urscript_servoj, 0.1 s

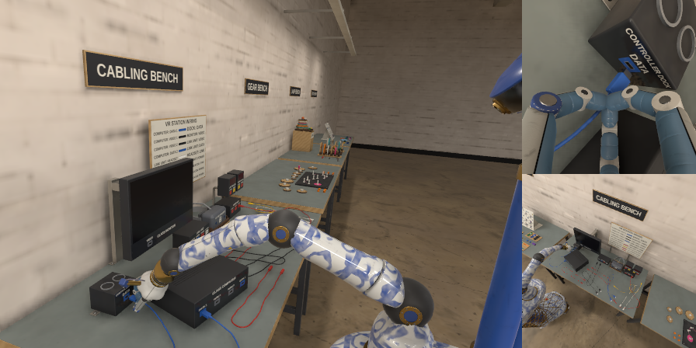R joints -2 60 6 62 136 -26 -67, 817 16 45, 62 -17 -77, 15 -93 33, 0, tips 0 -9 136, 7 0 134, -5 3 137. Torso joints 531. Base. Camera 206 747 702, 29 -92 -24, -95 -32 6
servoj([-0.0406, 1.0504, 0.1095, 1.0778, 2.3781, -0.4499, -1.1701])
rq_move(255)
set_thumb([0.000, -0.009, 0.136])
set_index([0.007, 0.000, 0.134])
set_middle([-0.005, 0.003, 0.137])
set_torso([0.531])
set_base([0.000, 0.000, 0.0000])

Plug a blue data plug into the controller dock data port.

servoj([-0.0144, 1.0699, 0.1341, 1.0496, 2.3814, -0.4485, -1.2036])
rq_move(200)
set_thumb([0.000, 0.018, 0.110])
set_index([-0.022, -0.013, 0.098])
set_middle([0.023, -0.014, 0.096])
